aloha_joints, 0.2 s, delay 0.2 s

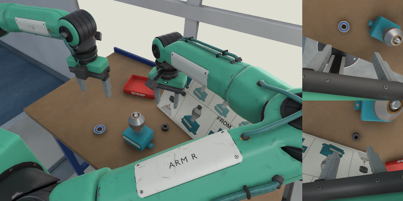R joints -50 125 54 114 109 -81 -129, 517 -305 993, 0 -1 -100, 3 100 -1, 54. L joints 107 7 -83 102 -72 95 -83, 429 -91 1056, 0 0 -100, 0 -100 0, 82. Torso joints 553. Base. Camera 47 -446 1480, 66 28 -70, 37 -93 -2
[1.864, 0.120, -1.455, 1.788, -1.257, 1.652, -1.443, 0.75, -0.867, 2.180, 0.938, 1.986, 1.906, -1.408, -2.243, 0.49, 0.553, 0.000, 0.000, 0.000]

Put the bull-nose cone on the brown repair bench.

[1.864, 0.120, -1.454, 1.789, -1.256, 1.652, -1.442, 0.75, -0.926, 2.275, 0.732, 1.965, 1.840, -1.141, -1.712, 0.49, 0.552, 0.000, 0.000, 0.000]
